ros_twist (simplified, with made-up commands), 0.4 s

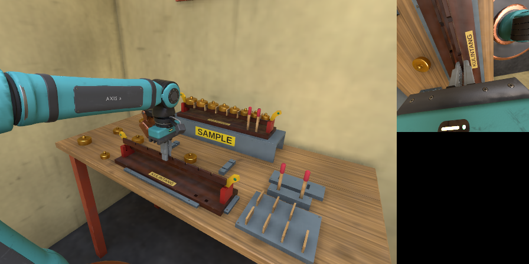R 391 144 97, 0 0 -100, -91 -41 0, 6. Base. Camera 147 -459 479, 48 78 -41, 85 -52 1

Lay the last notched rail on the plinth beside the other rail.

twist: {linear: {x: 0.003, y: 0.000, z: -0.015}, angular: {x: 0.00, y: 0.00, z: 0.00}}
gripper: {position: 0.000}
cmd_vel: {linear: {x: 0.000, y: 0.000}, angular: {z: 0.000}}
